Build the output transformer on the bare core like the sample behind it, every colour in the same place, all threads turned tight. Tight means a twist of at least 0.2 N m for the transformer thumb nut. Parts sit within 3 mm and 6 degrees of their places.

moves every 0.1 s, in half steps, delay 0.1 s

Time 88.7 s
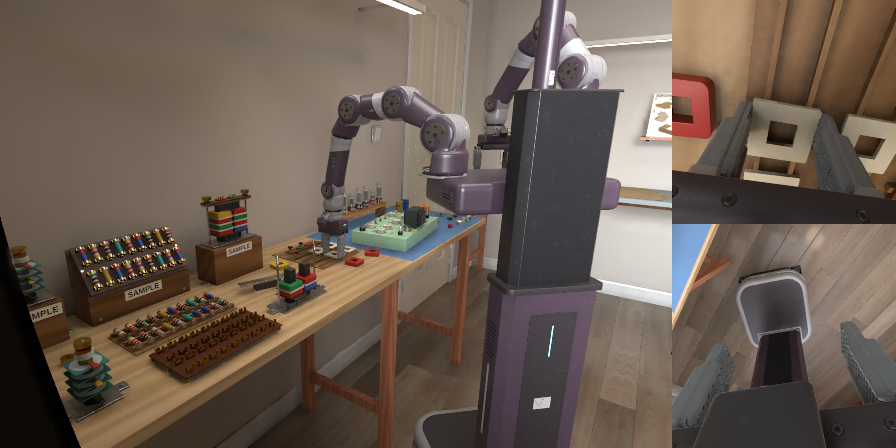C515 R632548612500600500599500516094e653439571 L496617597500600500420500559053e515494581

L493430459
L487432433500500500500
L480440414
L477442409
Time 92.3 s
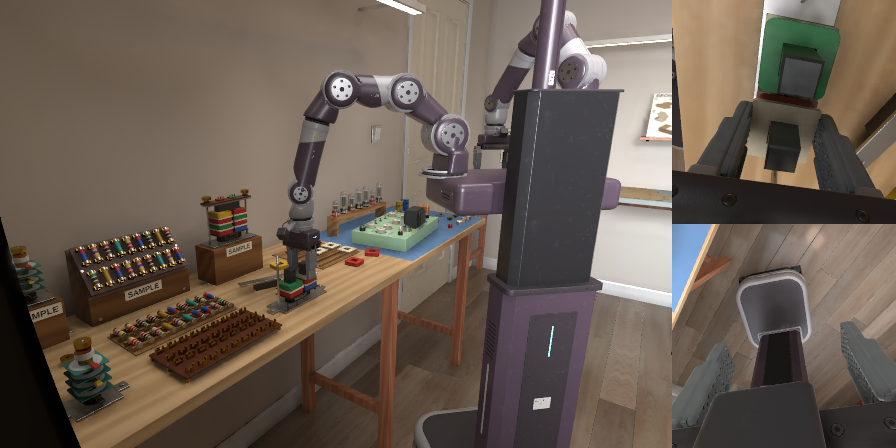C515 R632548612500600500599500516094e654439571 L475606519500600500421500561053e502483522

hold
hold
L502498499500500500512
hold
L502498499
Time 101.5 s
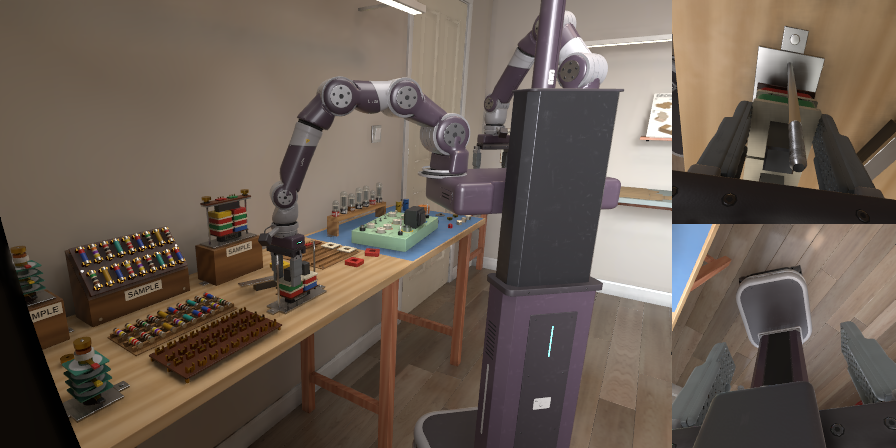C515 R632548612500600500599500516094e654439571 L466606507501600500420501560053e501487515

hold
hold
hold
hold
hold
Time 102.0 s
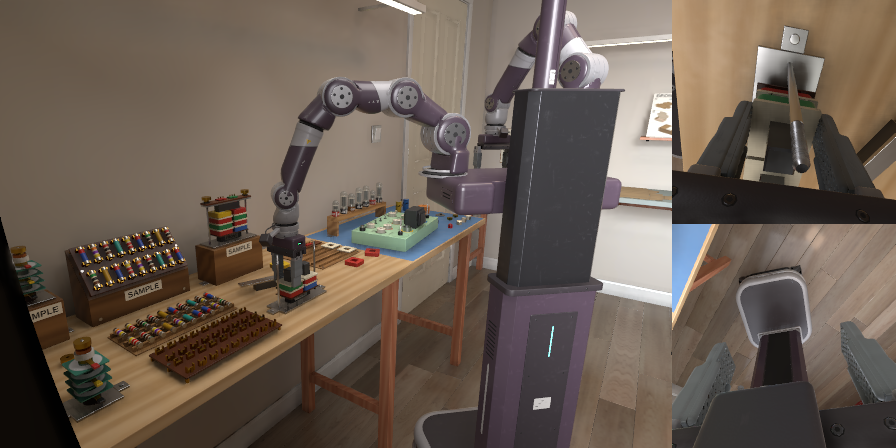C515 R632548612500600500599500516094e654439571 L466606507500600500420500561053e501488515

hold
L502498499500500500512
hold
hold
L501486502
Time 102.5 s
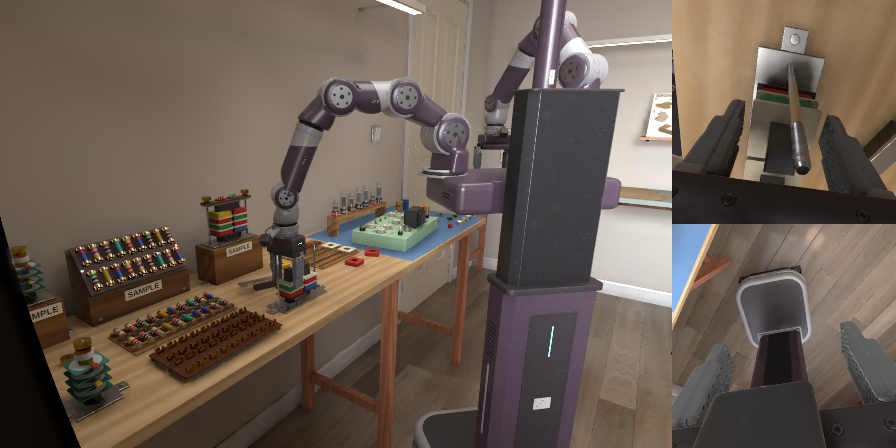C515 R632548612500600500599500516094e654439571 L466606507500600500420500561065e501488515

L501470502
L503446501
L502426499
L503414501
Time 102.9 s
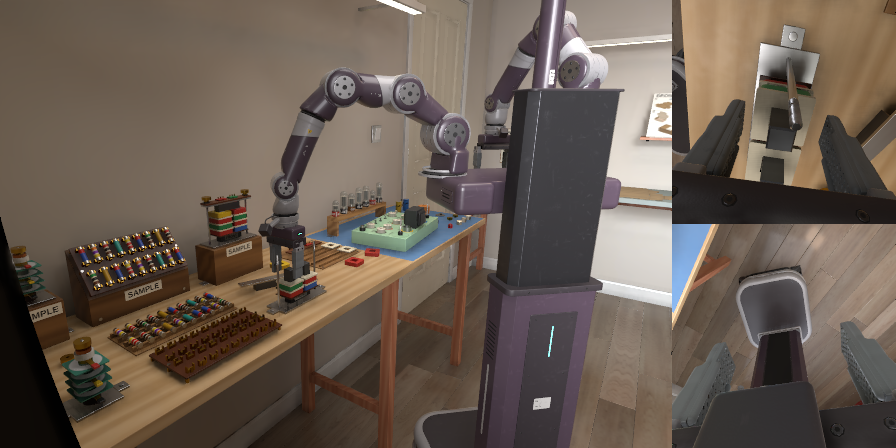C515 R632548612500600500599500516094e654439571 L466598507500600500420500561065e502482516

L507412505
L517430525
L529458546501498497500
L542488566
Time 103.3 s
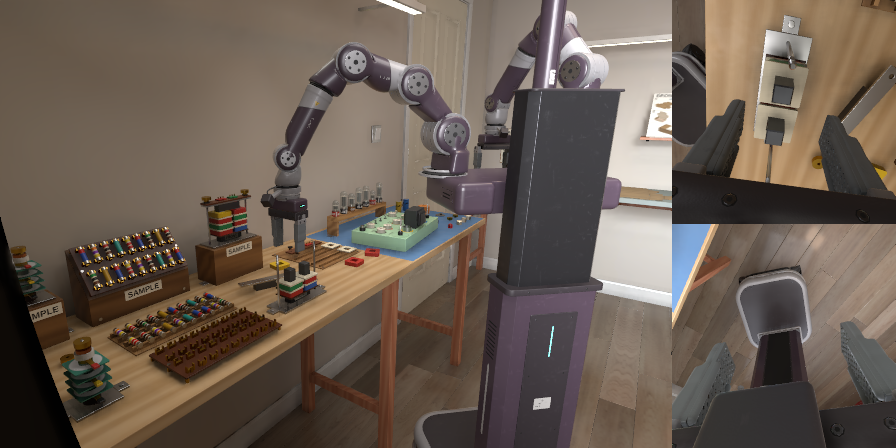C515 R632548612500600500599500516094e654439571 L468581511500600500420500560065e509468518

L551508580
L553520585500498500500
L553528585
L553532583502498499500
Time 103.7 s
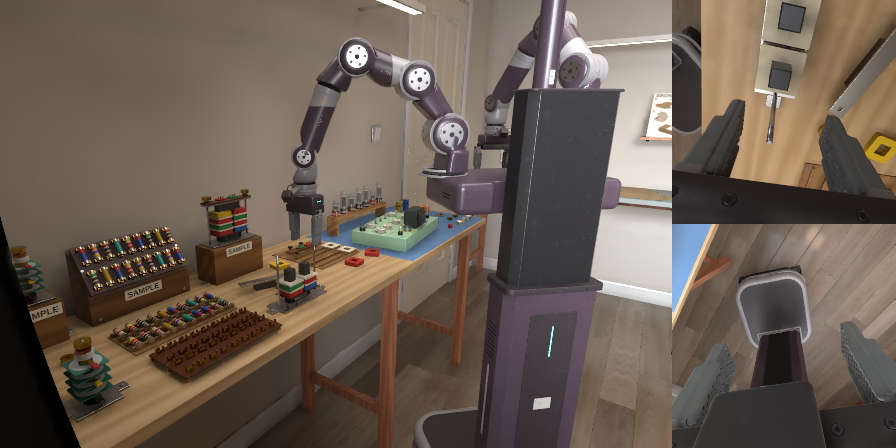C515 R632548612500600500599500516094e654439571 L479584528500600500419500559065e512464528

L554534582502498499500
L554534582
L553532585500498500500
L553532585
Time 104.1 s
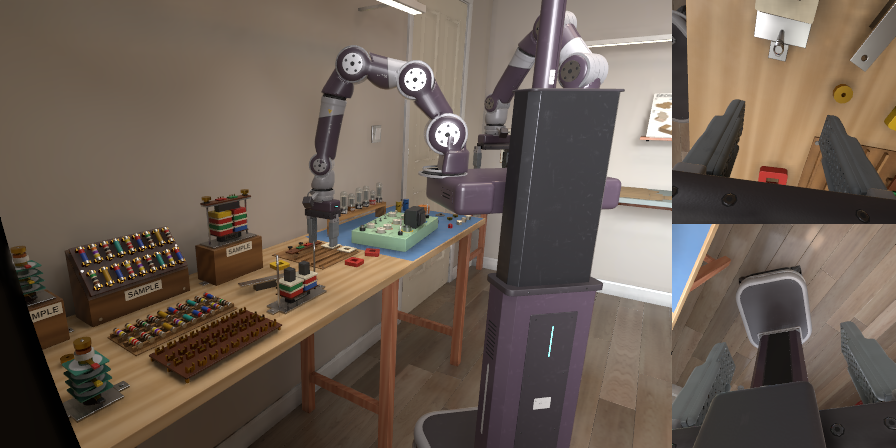C515 R632548612500600500599500516094e654439571 L490592546500600499418501558065e512467541

L553534583503498501500
L553534583503496501500
L553534583
L552536582
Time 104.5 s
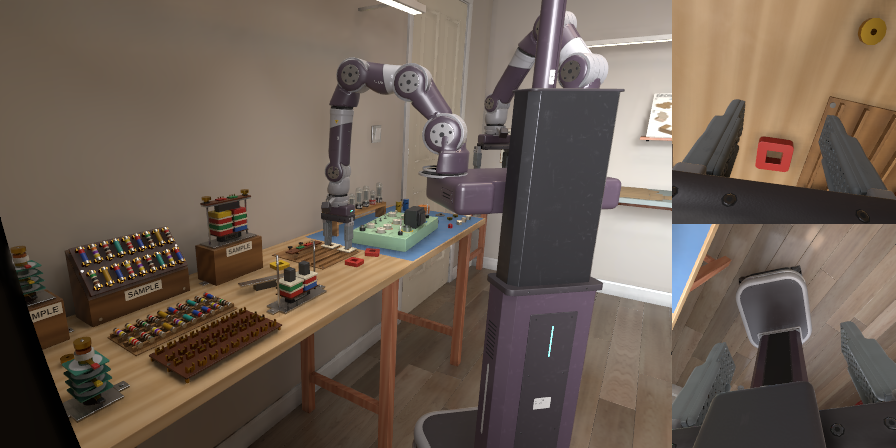C515 R632548612500600500599500516094e654439571 L501599565500600500417500556065e513472557

L548540579500498500500
L538546564
L526552547
Re500498500 L515544530e520548522
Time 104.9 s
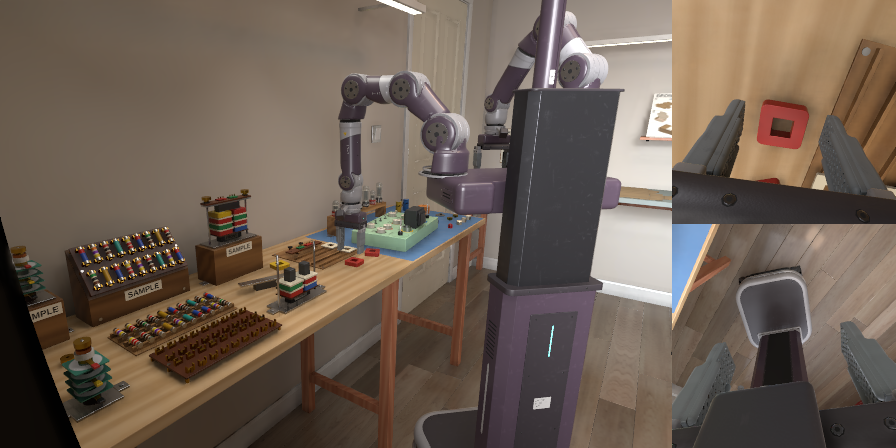C515 R632548613500600500599500516094e654439571 L511609580501600499417501555065e517481573

Re500498500 L508532516e516536505
L503516505
hold
hold
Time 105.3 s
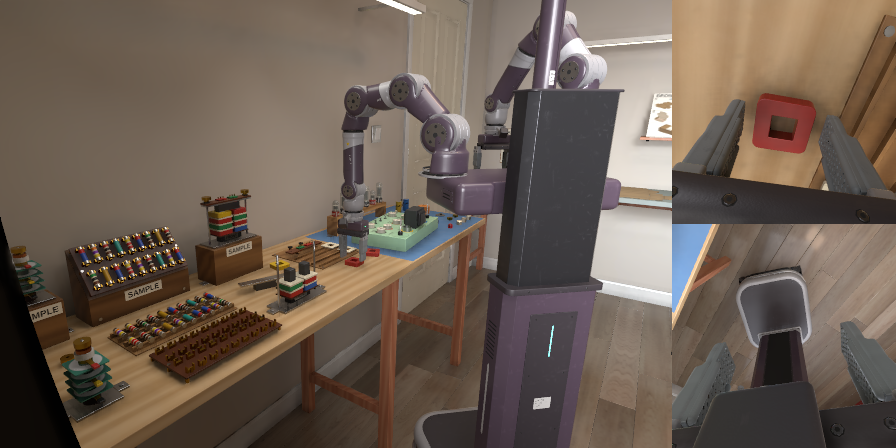C515 R632548612500600500599500516094e654439571 L513616583500600500417501555065e519488577

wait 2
L502500499
L503504501
L503506501501500502500
L501508502
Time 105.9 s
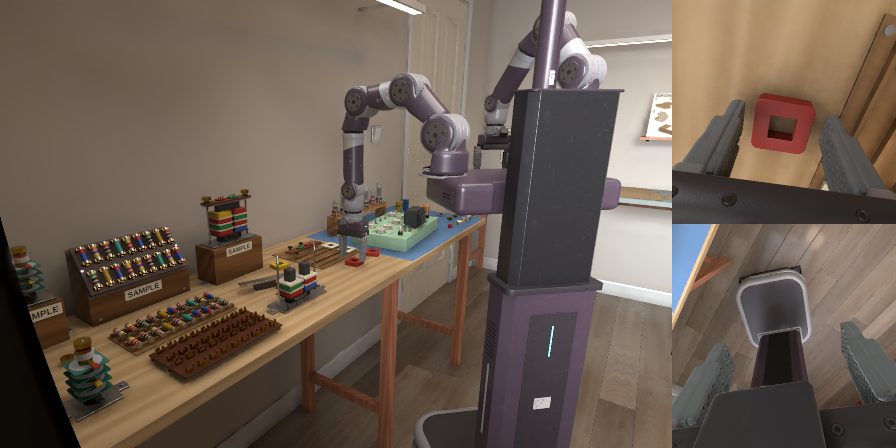C515 R632548612500600500599500516094e653439571 L513616583500600500417501555065e519489577

L502508499
L502508499
L502508499
L502508499
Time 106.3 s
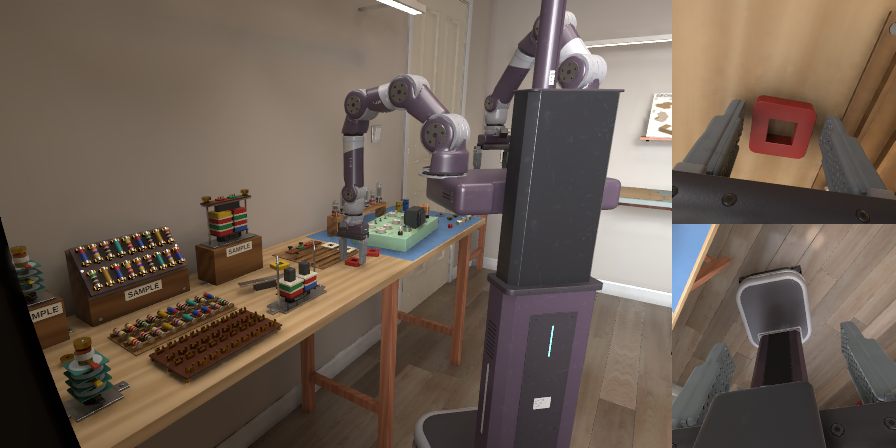C515 R632548612500600500599500516094e653439571 L513619584500600500417500555065e519491578

L502506499
hold
hold
L501498497500500500476
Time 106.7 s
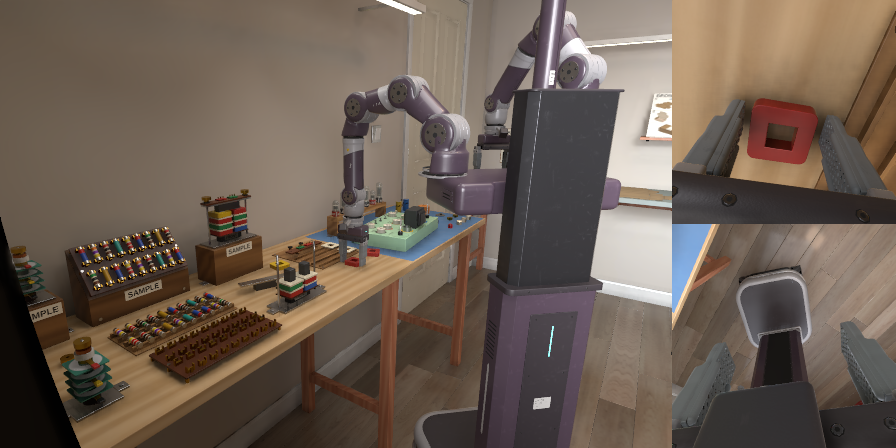C515 R632548612500600500599500516094e653439571 L513620584500600500417500555065e519493578

hold
L502498499
hold
hold
hold
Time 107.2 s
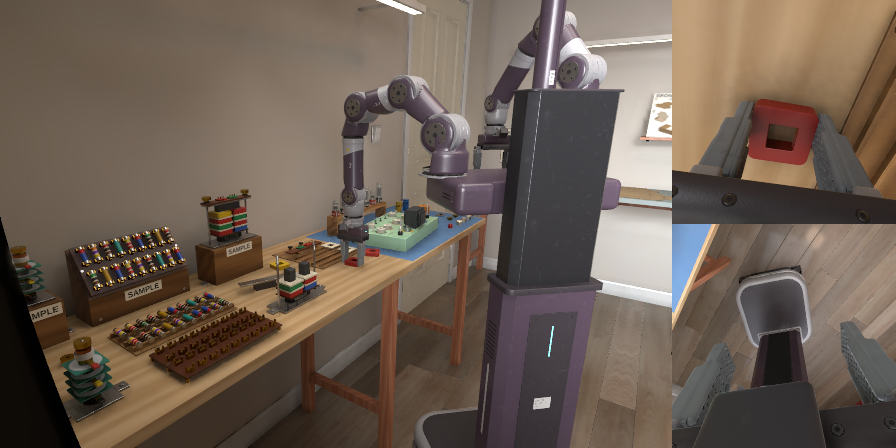C515 R632548612500600500599500516094e653439571 L513620584500600500417500555051e519493578

L502484499
L502466499
L501442497
L503424496
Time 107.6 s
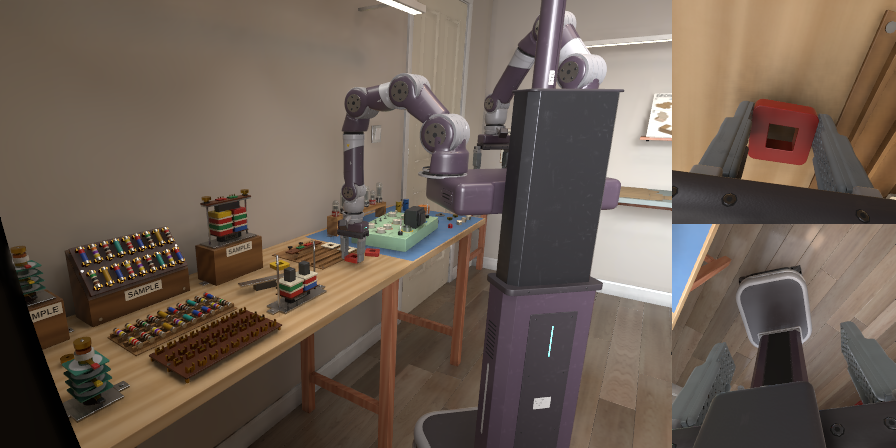C515 R632548613500600500599500516094e653439571 L513616584500600500417500555051e520490577

Re500502500 L504410498e504414496
L504402498
Re500502500 L504400498e523408479
L503402496500500500500
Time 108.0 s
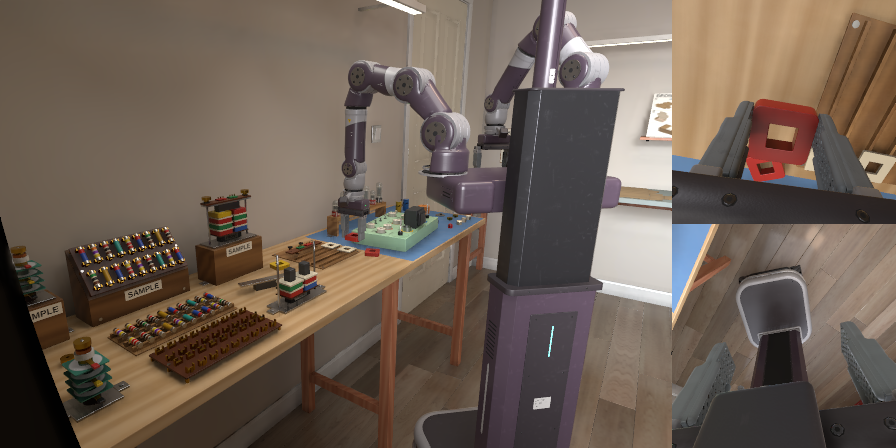C515 R632548612500600500599500516094e653439571 L513596584500600500417499555051e522472575

L503410496
L504424498
L502446499
L502466499
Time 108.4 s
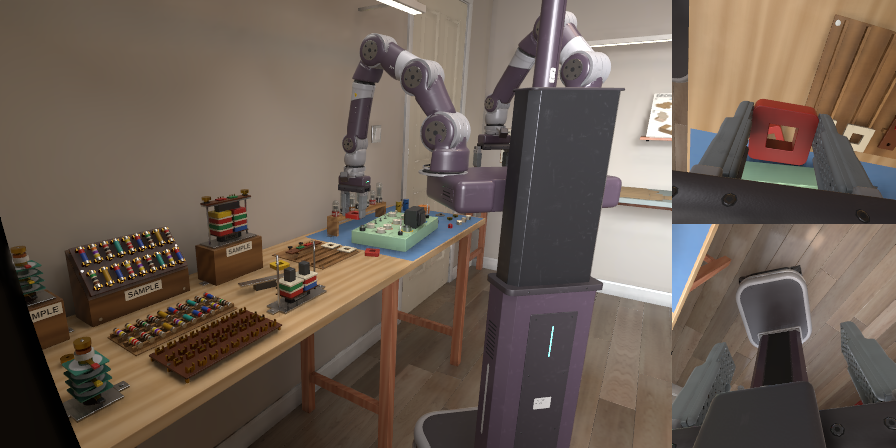C515 R632548612500600500599500516094e654439571 L513578583499600501417499555051e530455568

L500482500
hold
L501498497
hold
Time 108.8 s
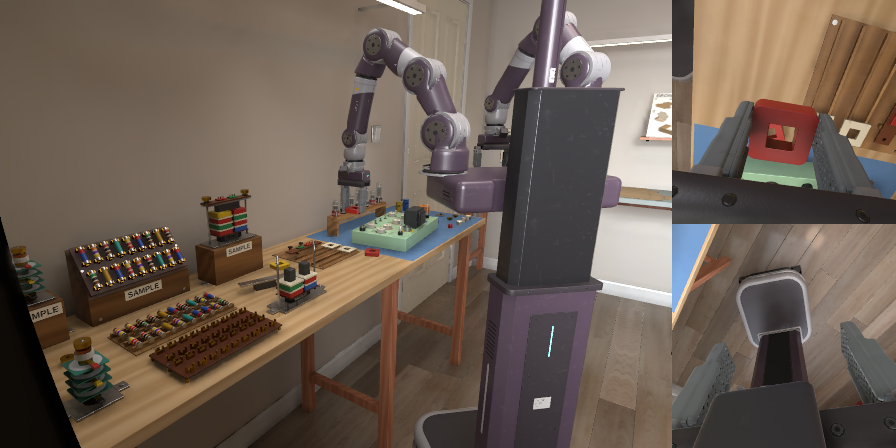C515 R632548612500600500599500516094e654439571 L513575584500600500417500555051e532452567

hold
hold
B499501500
B495505500
B489510500
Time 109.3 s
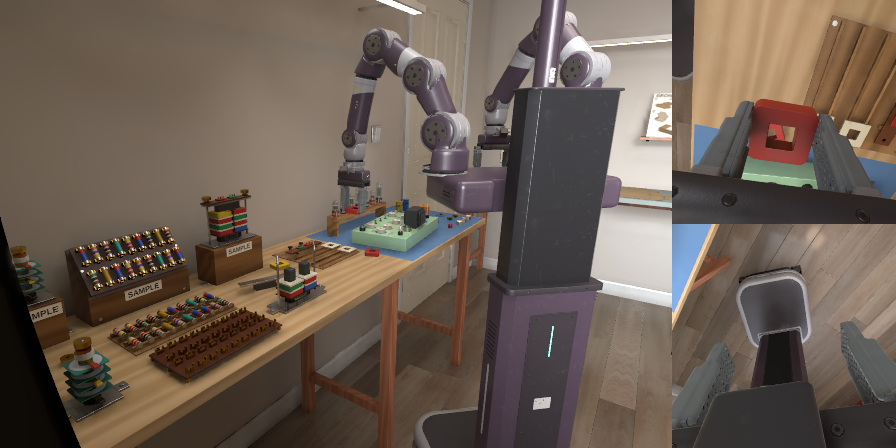C515 R632548612500600500599500516094e653439571 L512575583500600500417500555051e532452566

B483515500
B477520500
B472524500
B467528500
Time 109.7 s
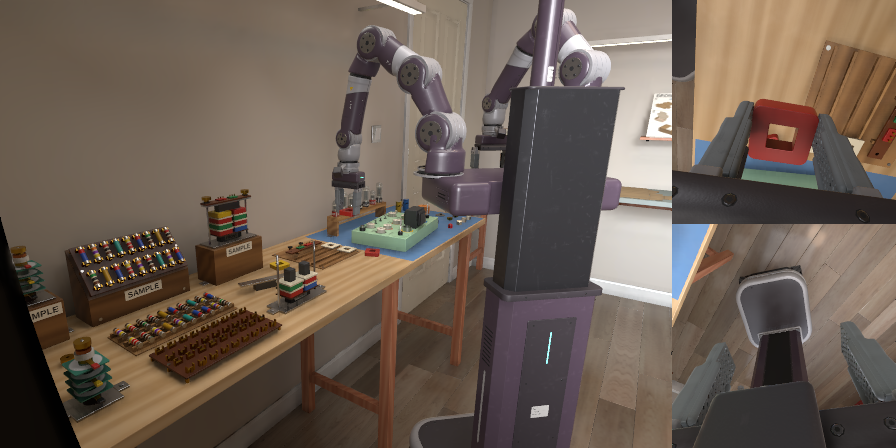C515 R627548603500600500599500516094e649439563 L507575574500600500417499555051e527452558

B463533499
B459536499
B456539500
B453542500
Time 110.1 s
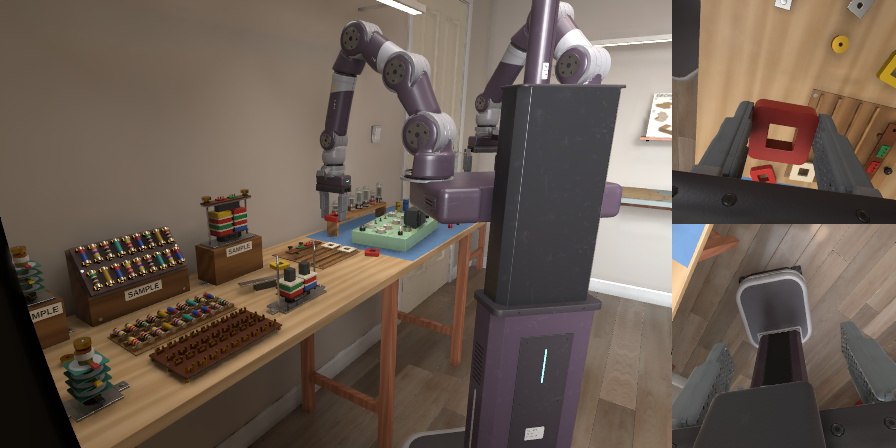C515 R615548584500600500599500516094e637439545 L495575555500600500417500555051e516452540

L501498497 B450544500
B448545500
B447546500
B447547499
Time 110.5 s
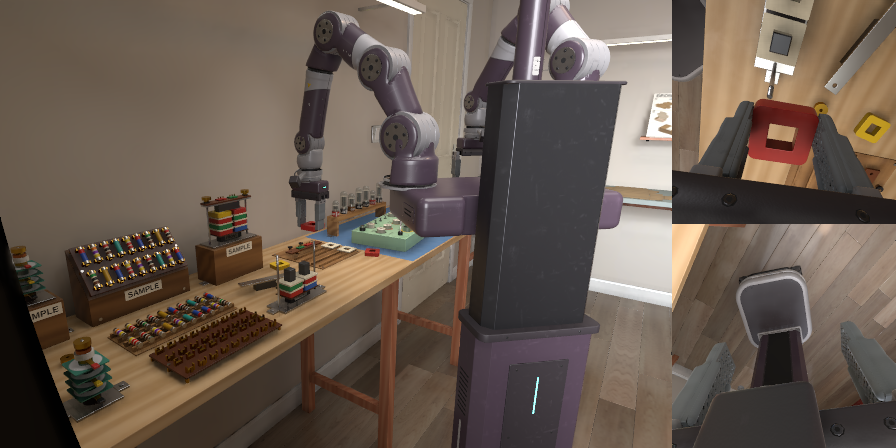C515 R598548559500600500599500516094e622439520 L479575530500600500417500555051e500452516

B448547499
B448546500
B449544500
B452542499
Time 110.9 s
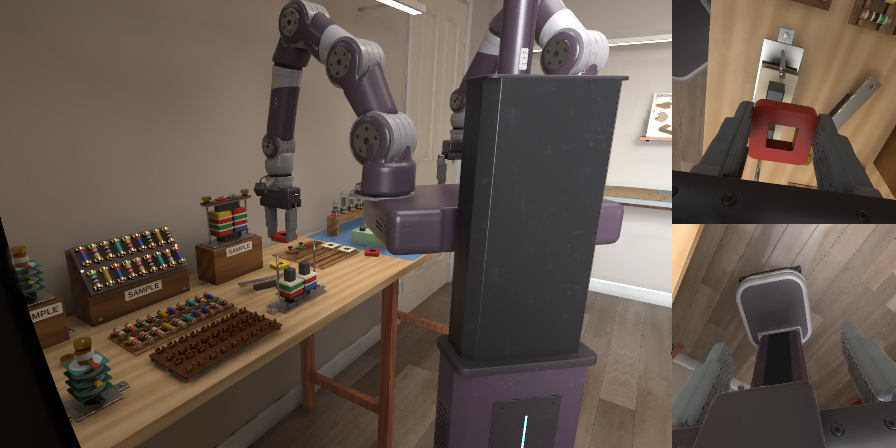C515 R584548536500600500599500515094e605439494 L464575507500600500417500555051e483452490

B455540499
B458537500
B461534500
B466530500
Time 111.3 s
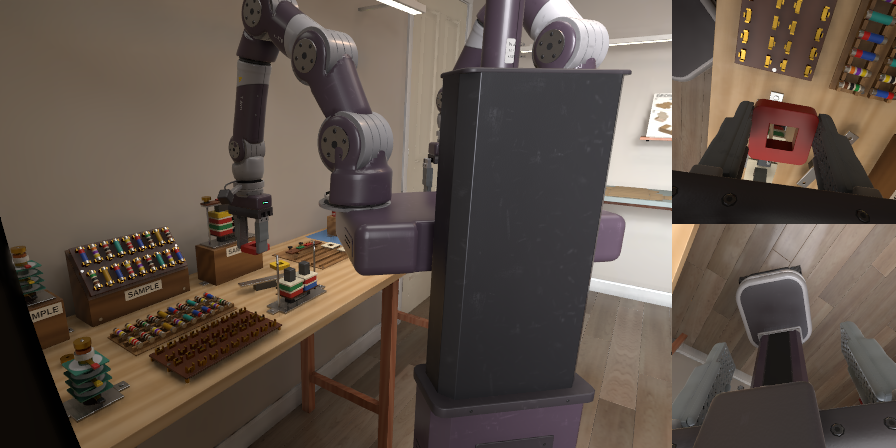C515 R570548513500600500599500515094e591439471 L450575484500600501417499556051e469452468

B471526500
B476521500
B481517500
B486512500
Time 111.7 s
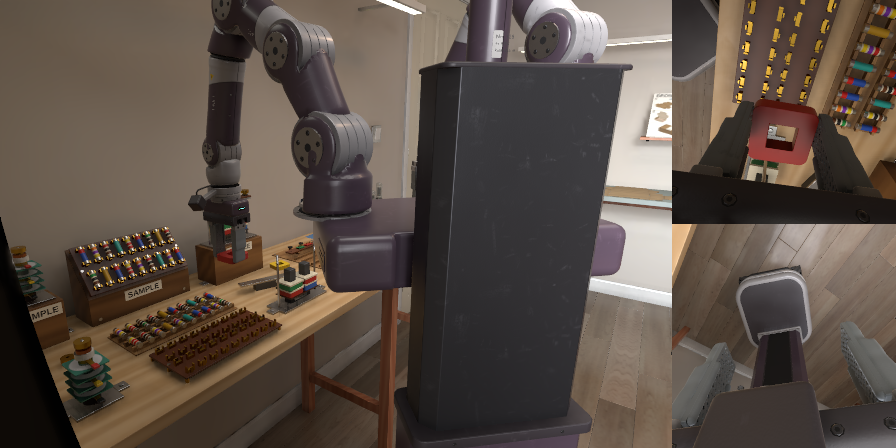C515 R559548496500600500599500515094e581439456 L439575468500600501417499556051e460452453

B492506500
hold
hold
hold
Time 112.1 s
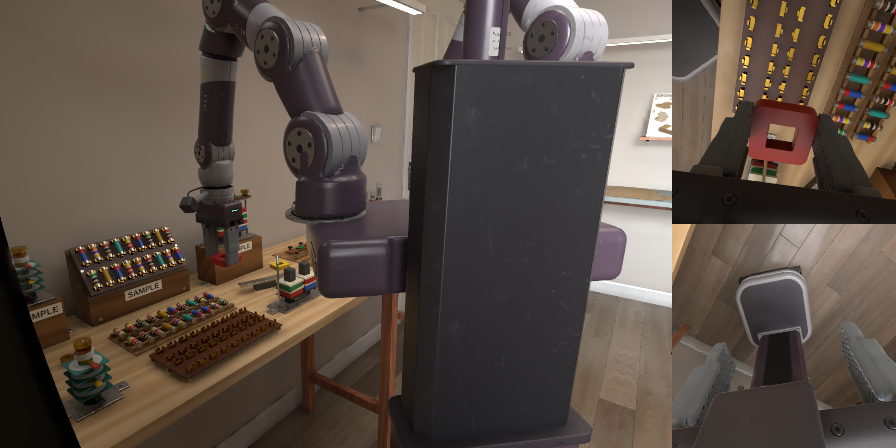C515 R557548493500600500599500515094e578439452 L438575465500600501417499556051e457452448

hold
hold
hold
hold
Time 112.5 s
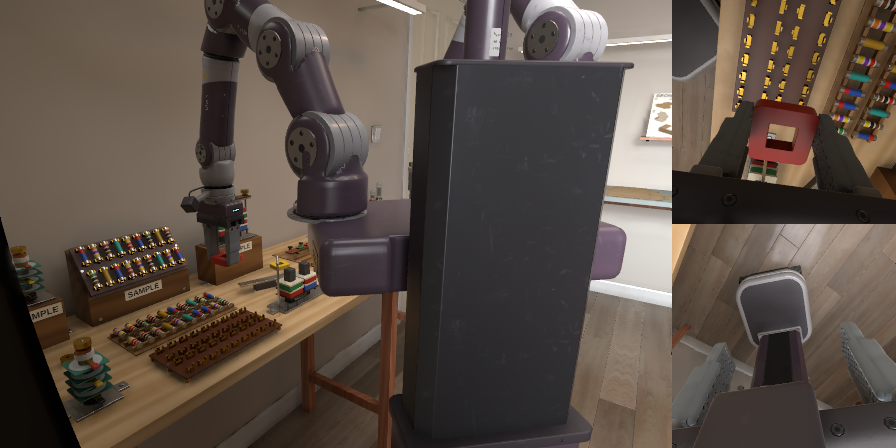C515 R557548494500600500599500515094e578439452 L437575465500600500417500556051e457452448

hold
L512498512
L521498525
L533498544499502498500
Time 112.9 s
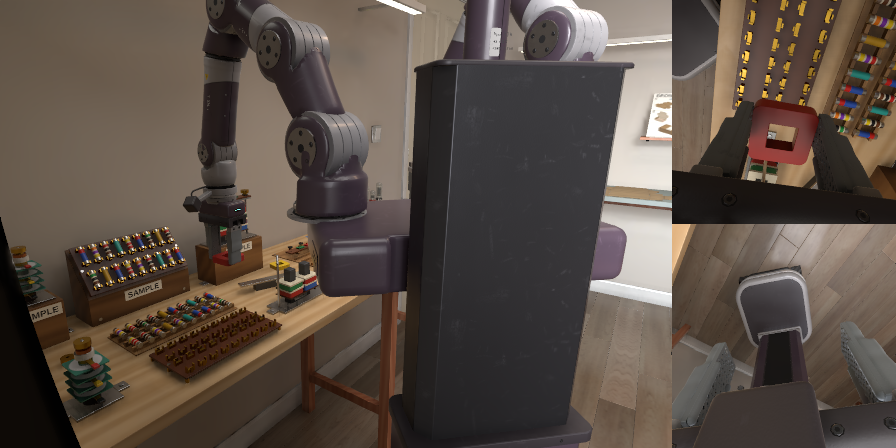C515 R557548494500600500599500515094e578439452 L439575467500600500417500555051e457452449

L544498561499504498500
L552500573
L558500581503502501500
L562498583503504501500
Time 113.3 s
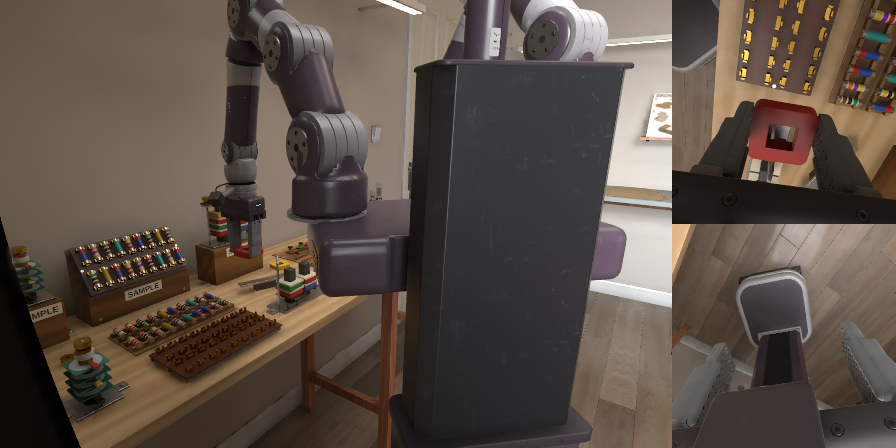C515 R557548494500600500599500515094e578439452 L447575479500600499418501557051e464453457

L561498582502504499500
L559500582
L556500582502502499500
L550500569502504499500
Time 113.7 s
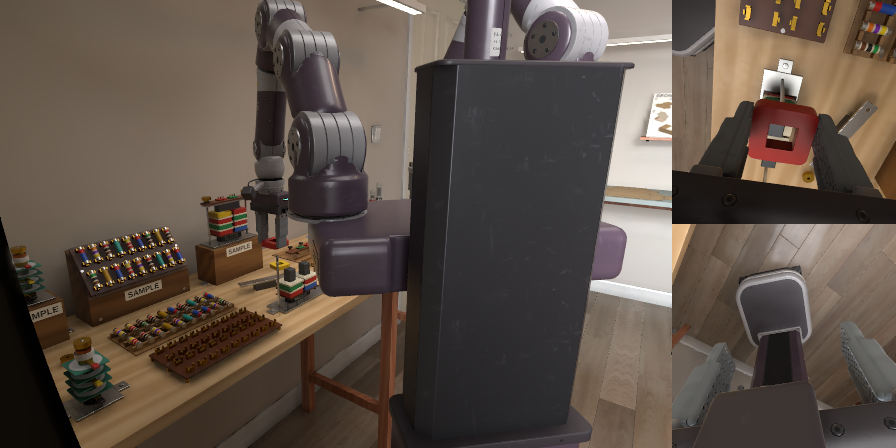C515 R558548494500600500599500515094e578439452 L461576499499600499419500559051e473456467

L540504554
L525510532
L512514514
L504510504
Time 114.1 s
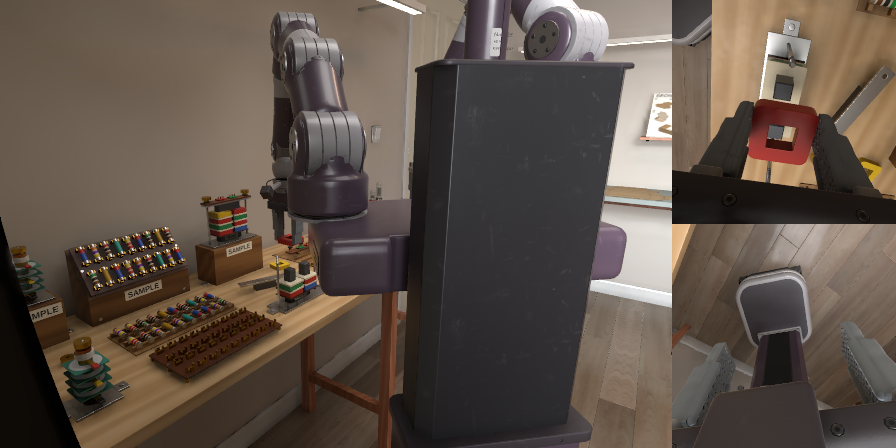C515 R558548494500600500599500515094e578439452 L469578510500600499420500560051e479461473

hold
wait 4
L499498498
hold
hold
